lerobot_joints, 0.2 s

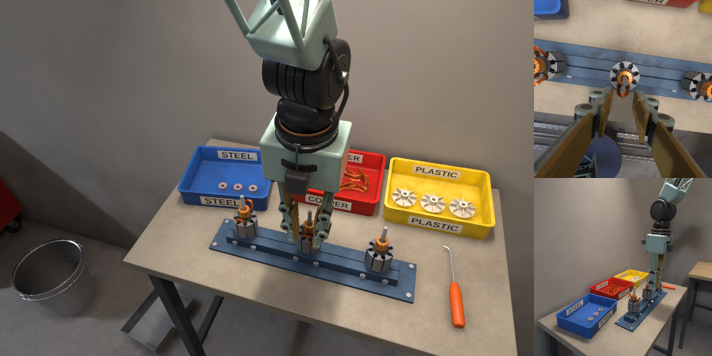R joints 31 39 112 1 28 -14, 651 -368 133, 2 -1 -100, -31 -95 0, 33. Torso joints 210. Base. Camera 212 -343 701, 72 6 -69, 3 -100 -6
{"j1.pos": 30.8, "j2.pos": 39.4, "j3.pos": 111.7, "j4.pos": 0.7, "j5.pos": 27.5, "j6.pos": -13.6, "grip.pos": 19, "t1.pos": 209.7, "forward.pos": 0.0, "left.pos": 0.0, "turn_left.pos": 0.0}

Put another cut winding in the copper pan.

{"j1.pos": 30.8, "j2.pos": 40.9, "j3.pos": 111.6, "j4.pos": 0.2, "j5.pos": 27.1, "j6.pos": -13.1, "grip.pos": 19, "t1.pos": 209.7, "forward.pos": 0.0, "left.pos": 0.2, "turn_left.pos": 0.0}
